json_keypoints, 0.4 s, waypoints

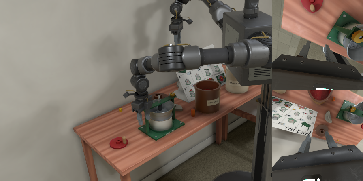R 355 -339 1202, 0 0 -100, 36 93 1, 48. L 584 132 963, -1 0 -100, -61 -79 1, 48. Base. Camera 516 1338 1707, 7 -90 -43, -99 -2 -11
{"right": {"points": [354.6, -340.0, 1322.4, 342.9, -371.4, 1202.3, 367.5, -307.6, 1202.7]}, "left": {"points": [584.4, 132.8, 1083.5, 563.0, 105.3, 963.7, 604.6, 159.1, 963.2]}, "base": [0.0, 0.0, 0.000]}

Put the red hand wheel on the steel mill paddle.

{"right": {"points": [357.8, -341.4, 1321.2, 345.7, -372.7, 1201.0, 370.4, -308.9, 1201.3]}, "left": {"points": [586.9, 130.7, 1081.9, 565.4, 103.9, 962.0, 607.0, 157.7, 961.8]}, "base": [75.9, -2.6, -0.067]}
